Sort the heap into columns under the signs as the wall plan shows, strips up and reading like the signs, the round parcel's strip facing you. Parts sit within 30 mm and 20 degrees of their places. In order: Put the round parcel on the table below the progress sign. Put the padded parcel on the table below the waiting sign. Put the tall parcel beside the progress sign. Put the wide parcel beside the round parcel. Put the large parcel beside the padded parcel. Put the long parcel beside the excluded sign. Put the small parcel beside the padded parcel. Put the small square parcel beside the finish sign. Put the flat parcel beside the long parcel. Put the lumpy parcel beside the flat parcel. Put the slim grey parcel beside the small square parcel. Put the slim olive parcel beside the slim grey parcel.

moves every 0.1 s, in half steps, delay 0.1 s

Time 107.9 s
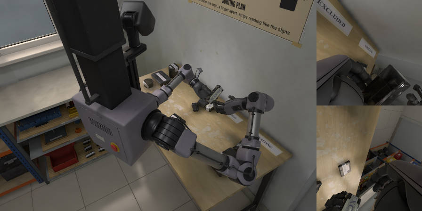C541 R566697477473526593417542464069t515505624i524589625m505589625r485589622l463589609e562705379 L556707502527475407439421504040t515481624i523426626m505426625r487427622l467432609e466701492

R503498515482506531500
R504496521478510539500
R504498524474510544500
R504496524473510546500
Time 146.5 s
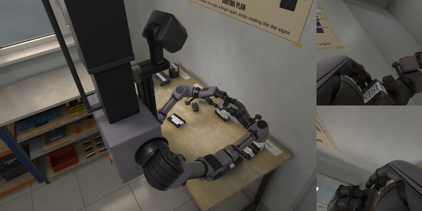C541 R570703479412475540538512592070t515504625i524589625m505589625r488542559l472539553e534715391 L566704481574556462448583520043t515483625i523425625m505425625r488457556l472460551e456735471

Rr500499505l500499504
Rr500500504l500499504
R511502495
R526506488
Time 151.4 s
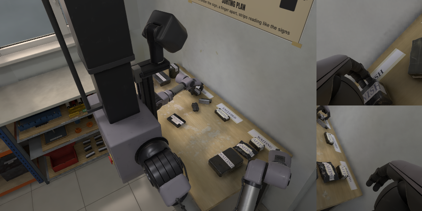C541 R599713387526595517537474589073t515503625i524590625m505590625r489540566l473538560e529714307 L545763587507597523412517456061t515492624i524417626m505417625r489460565l473462558e470712503

L492454488t500503500i500495500m500495500
L488436482t499504500i501492500m500492500
L472442458494496499500t499507500i501490500m500490500
L453468428486494497500t500509500i501490500m500489500
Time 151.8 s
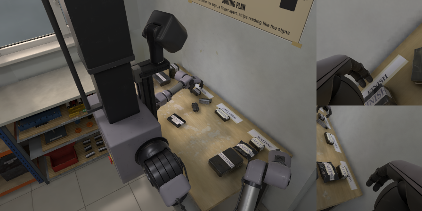C541 R599713387526595517537474589073t515503625i524590625m505590625r489540566l473538560e529714307 L543753584507597524412518456072t515497624i524410626m505411625r489460565l473463559e463717502

L438488409482492498500t500510500i501492500m500489500
L433494405482492498500i501493500m500493500
L436492406482492498500
L436490406482492498500
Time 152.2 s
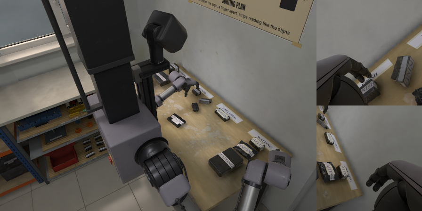C541 R599713387526595517537474589073t515503625i524590625m505590625r489540566l473538560e530713307 L531750565508599513415514449095t515508624i526398626m505399625r489460566l473463559e443726497

L437492408482492498500
L434492404482492498500
L436492406480492499500
L436492406480492499500
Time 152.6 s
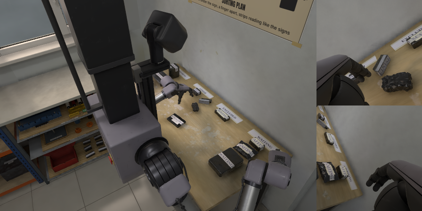C541 R599713387525595517537474589073t515503625i524590625m505590625r489540566l473538560e530713307 L518747545510599502419509442095t515509624i526398626m505398625r489460566l473463559e423728492

L436492406481492500500
L434492404481492500500
L449508423486494500500
L467528443488496501500
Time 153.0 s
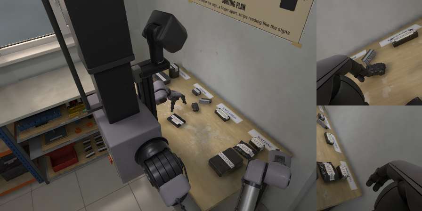C541 R599713387525595517537474589073t515503625i524590625m505590625r489540566l473538560e530713307 L505746525511599491423502437095t515509624i526398626m505398625r489460566l473463559e406726488

R502500499 L487540466493498500500
L497538485
L501526497
hold
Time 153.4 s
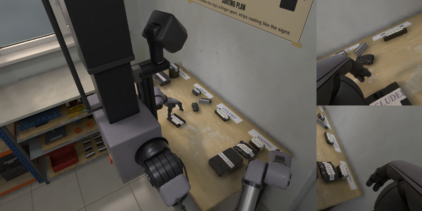C541 R599713387526595517537474589073t515503625i524590625m505590625r489540566l473538560e529713306 L502753518511599487423500436095t515508624i526398626m505398625r489460566l473463559e404729480

hold
hold
L502508499
L502516499
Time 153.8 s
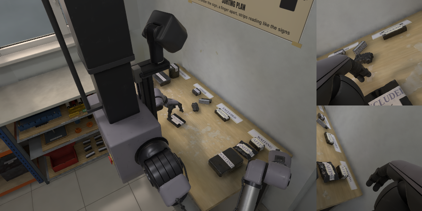C541 R599713387526595517537474589073t515503625i524590625m505590625r489540566l473538560e529713307 L502754518511599487423500436095t515509624i526398626m505398625r489460566l473463559e405729479

L502526496
L502532496
L504534495
L503534498500498500500
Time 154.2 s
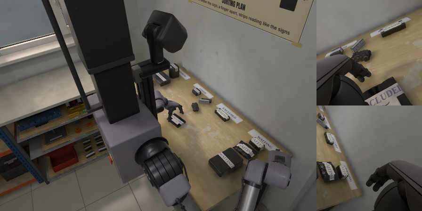C541 R599713387526595517537474589073t515503625i524590625m505590625r489540566l473538560e529713307 L502759518511599487423500436095t515508624i526398626m505398625r489460566l473463559e406731474

L503528498
L502522499
L502512499
L500504500
